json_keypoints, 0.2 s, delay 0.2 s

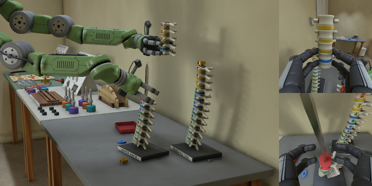R 634 -292 233, 80 34 -49, 30 -94 -17, 44, tips 18 -30 130, 18 30 131, -18 30 131, -18 -29 130. L 702 -257 404, 30 -95 -10, -95 -30 0, 29, tips 19 22 146, 18 -23 146, -18 -23 145, -18 23 146. Base. Camera 213 -1713 520, 25 95 -19, 97 -26 -1
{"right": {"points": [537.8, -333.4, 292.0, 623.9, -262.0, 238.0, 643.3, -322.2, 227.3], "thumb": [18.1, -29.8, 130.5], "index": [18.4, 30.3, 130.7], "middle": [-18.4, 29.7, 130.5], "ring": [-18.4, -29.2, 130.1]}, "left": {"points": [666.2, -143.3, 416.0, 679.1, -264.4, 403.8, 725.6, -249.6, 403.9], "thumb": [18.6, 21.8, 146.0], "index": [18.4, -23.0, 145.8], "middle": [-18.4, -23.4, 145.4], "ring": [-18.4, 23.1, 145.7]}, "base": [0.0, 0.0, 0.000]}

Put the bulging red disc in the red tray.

{"right": {"points": [537.8, -333.3, 291.2, 627.4, -271.4, 236.1, 640.7, -312.7, 229.0], "thumb": [18.1, -18.2, 130.5], "index": [18.4, 19.0, 130.7], "middle": [-18.4, 18.9, 130.5], "ring": [-18.4, -18.5, 130.7]}, "left": {"points": [666.2, -143.2, 416.1, 686.3, -262.1, 404.0, 718.6, -251.8, 404.0], "thumb": [18.7, 7.8, 141.0], "index": [17.4, -2.0, 137.8], "middle": [-19.4, -1.5, 136.6], "ring": [-19.4, 1.9, 137.6]}, "base": [0.0, 0.1, 0.000]}
